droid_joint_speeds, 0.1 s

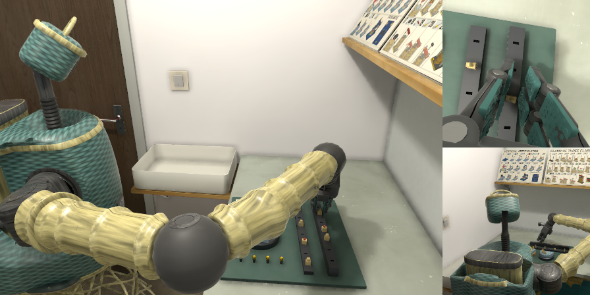R joints 106 36 76 91 -65 -60 -25, 840 -37 72, 12 45 -88, 96 -27 0, 19. Torso joints 492. Base. Camera 555 -885 646, -2 91 -40, 100 0 -4

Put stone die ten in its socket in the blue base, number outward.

[0.00, 0.00, -0.01, 0.01, -0.01, 0.01, 0.01, 1.00, 0.000, 0.000, 0.000, 0.00]
